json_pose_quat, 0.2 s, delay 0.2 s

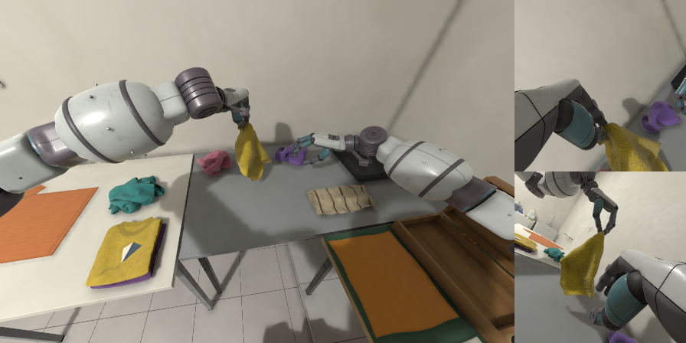R 751 -303 973, 28 52 -81, 39 71 59, 36, tips 22 30 153, 30 86 155, 6 87 155. L 797 -66 1135, 39 -19 -90, -80 41 -43, 0, tips 21 -47 153, 29 -66 155, 6 -61 154. Base. Head -10 42. Camera 212 -15 1416, 73 -13 -67, -17 -98 0
{"right": {"position": [0.751, -0.303, 0.973], "rotation": [0.075, 0.236, 0.921, 0.302], "gripper": 0.036, "thumb": [0.022, 0.030, 0.153], "index": [0.030, 0.086, 0.155], "middle": [0.006, 0.087, 0.155]}, "left": {"position": [0.797, -0.066, 1.135], "rotation": [0.117, -0.510, 0.831, -0.188], "gripper": 0.000, "thumb": [0.021, -0.047, 0.153], "index": [0.029, -0.066, 0.155], "middle": [0.006, -0.061, 0.154]}, "base": [0.000, 0.000, 0.000], "head": [-0.175, 0.734]}

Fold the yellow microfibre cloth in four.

{"right": {"position": [0.738, -0.299, 0.974], "rotation": [0.069, 0.185, 0.917, 0.347], "index": [0.030, 0.086, 0.154], "middle": [0.006, 0.086, 0.155]}, "left": {"position": [0.760, -0.064, 1.170], "rotation": [0.133, -0.481, 0.837, -0.224], "thumb": [0.025, -0.081, 0.137], "index": [0.029, -0.042, 0.144], "middle": [0.007, -0.051, 0.148]}, "head": [-0.176, 0.735]}
